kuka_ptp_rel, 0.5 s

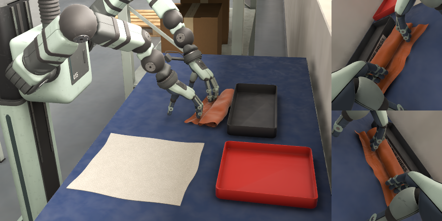R joints 132 23 52 114 45 5 -13, 500 -69 19, -7 5 -100, 97 23 -6, 76, tips 12 -5 105, 18 84 106, 3 83 105, -11 84 102. L joints 141 11 26 107 9 -7 -22, 529 68 20, -8 -5 -100, -89 46 5, 76, tips 12 5 104, 18 -84 106, 3 -84 105, -11 -84 102. Torso joints 572. Base. Camera 752 -1247 606, -23 87 -43, 97 24 -4

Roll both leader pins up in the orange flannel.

R: PTP_REL {A1 -1.13, A2 -0.40, A3 -0.46, A4 0.10, A5 -0.57, A6 1.32, A7 0.12}
R: GRIP(76.0)
L: PTP_REL {A1 -1.33, A2 -0.26, A3 -0.22, A4 -0.09, A5 -0.32, A6 1.21, A7 -0.24}
